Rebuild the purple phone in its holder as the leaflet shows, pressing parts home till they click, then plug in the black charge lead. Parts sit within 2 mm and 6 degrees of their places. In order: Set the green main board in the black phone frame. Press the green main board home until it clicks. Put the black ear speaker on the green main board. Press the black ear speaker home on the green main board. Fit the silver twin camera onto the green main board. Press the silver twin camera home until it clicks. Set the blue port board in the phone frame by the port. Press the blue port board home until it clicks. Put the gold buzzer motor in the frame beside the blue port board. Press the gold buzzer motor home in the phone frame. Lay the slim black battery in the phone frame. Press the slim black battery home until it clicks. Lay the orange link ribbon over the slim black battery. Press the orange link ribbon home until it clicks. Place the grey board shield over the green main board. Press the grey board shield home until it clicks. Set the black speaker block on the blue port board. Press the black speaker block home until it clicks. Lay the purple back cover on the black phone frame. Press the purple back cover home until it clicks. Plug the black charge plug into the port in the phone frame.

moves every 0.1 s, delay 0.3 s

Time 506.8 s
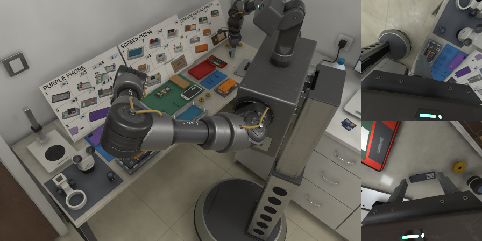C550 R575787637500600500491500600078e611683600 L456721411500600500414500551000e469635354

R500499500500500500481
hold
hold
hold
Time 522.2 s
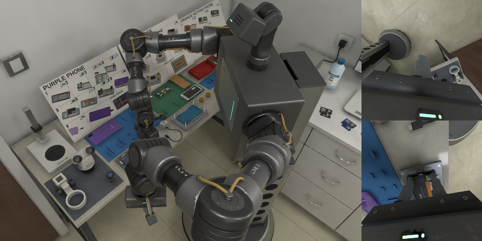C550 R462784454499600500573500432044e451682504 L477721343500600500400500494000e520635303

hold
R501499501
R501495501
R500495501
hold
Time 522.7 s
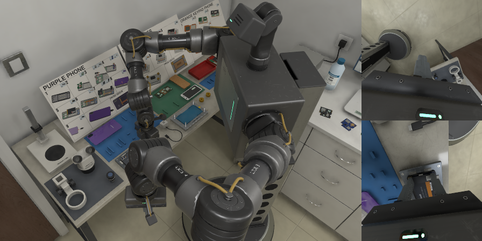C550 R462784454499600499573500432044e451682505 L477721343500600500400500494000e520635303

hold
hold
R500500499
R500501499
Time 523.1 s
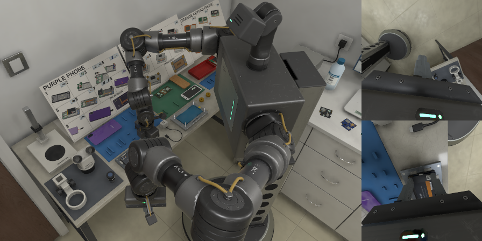C550 R462783455500600500573500432044e451681505 L477721343500600500400500494000e520635303

R500504499
R500507500
hold
hold
hold
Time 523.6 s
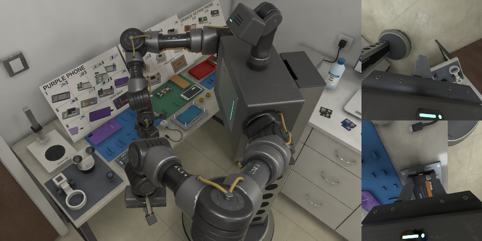C550 R462783454500600500573500432044e451681504 L477721343500600500400500494000e520635303

hold
hold
hold
R501502501
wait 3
R501499501
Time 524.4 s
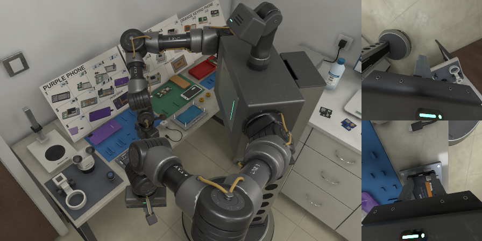C550 R462784454499600500573500432044e451682504 L477721343500600500400500494000e520635303

R501495502
R500495501
hold
hold
R500500500500500499460
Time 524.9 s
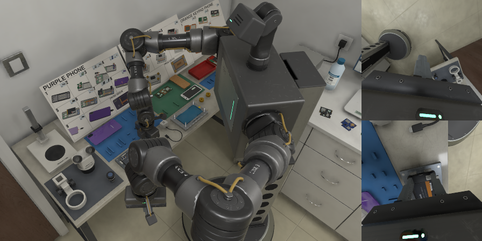C550 R462783455500600500573500432044e451681505 L477721343500600500400500494000e520635303

R500501499500500499460
R499501499500500500460
R499502499500500500464
R500503500
R500505500
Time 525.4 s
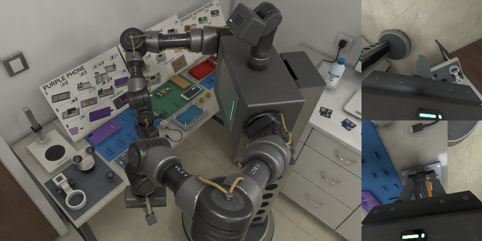C550 R462783454500600500573500432036e451681505 L477721343500600500400500494000e520635303

R500507500
R500508500
R500510500
R500512500
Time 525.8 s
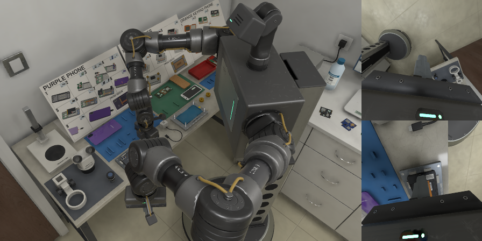C550 R462784454500600500573500432000e451682504 L477721343500600500400500494000e520635303

hold
hold
R500499501
R497489502500500500540
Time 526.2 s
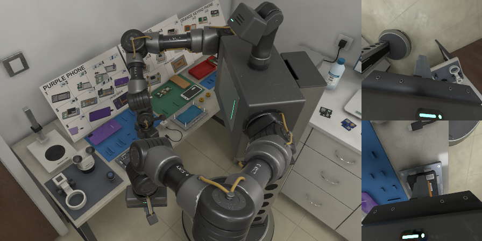C550 R462785454500600500573500432000e451682504 L477721343500600500400500494000e520635303

R482485508500500500540
R466487516500500500540
R455494522500500500540e501488519
R452498523500500500540
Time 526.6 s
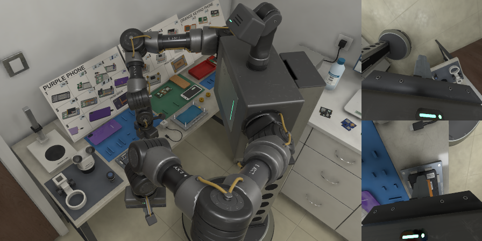C550 R461782455500600500573500432000e451681505 L476721343500600500400500494000e520636303

R450500523500500500540
R451500522500500500536
R452500522
R452499522
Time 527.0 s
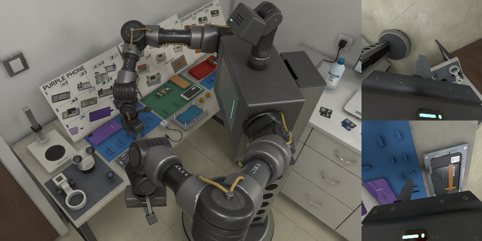C550 R443780462500600500573500432053e451677511 L477721343500600500400500494000e520635303

R452500523
R453500522
R461500518
R471500513
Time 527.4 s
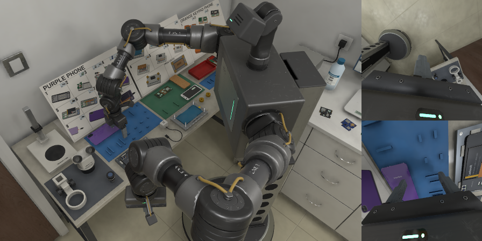C550 R423780471501600500573500432082e451676514 L477721343500600500400500494000e520635303

R485500507500500501500
hold
hold
R497506497
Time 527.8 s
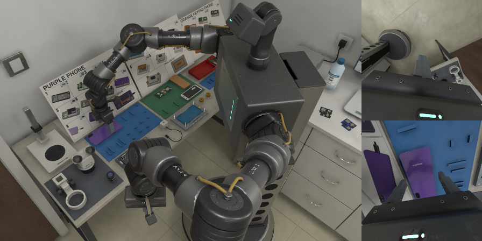C550 R409780477501600500573500432082e451678510 L477721343500600500400500494000e520635303

R494512494e500516489
R494517494
R496516496
R499512499
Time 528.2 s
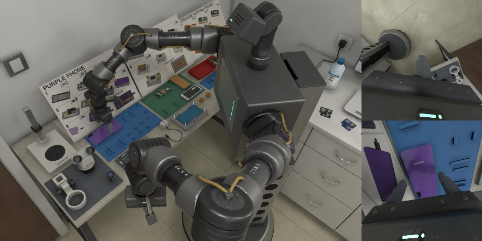C550 R408780477500600500573500432082e451679509 L477721343500600500400500494000e520635303

R500507500
R500503500
hold
R500501500
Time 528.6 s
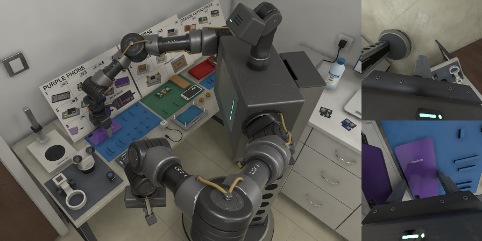C550 R406787475500600500573500432082e451686504 L477721343500600500400500494000e520635303

R500500500500500500485
hold
hold
hold
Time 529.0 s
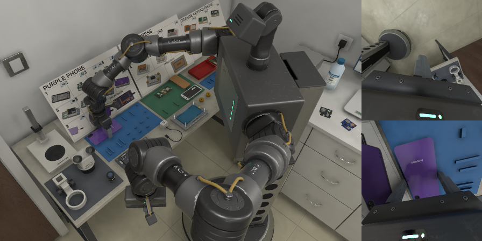C550 R406788475500600500573500432082e451686504 L477721343500600500400500494000e520635303

hold
R500495500
R500490500
R500485500
R501485500
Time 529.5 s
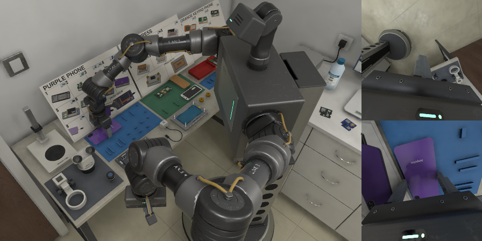C550 R406787475500600500573500432076e451686504 L477721343500600500400500494000e520635303

R500489501
hold
R500499500
hold
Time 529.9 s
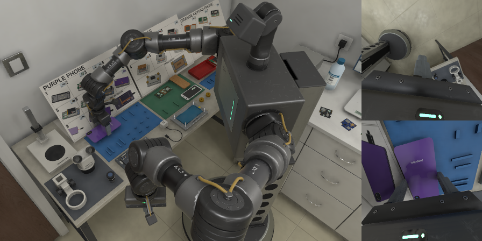C550 R406783475500600500573500432076e451683506 L477721343500600500400500494000e520635303

hold
R509496493
R519494485
R532494475
R541498469
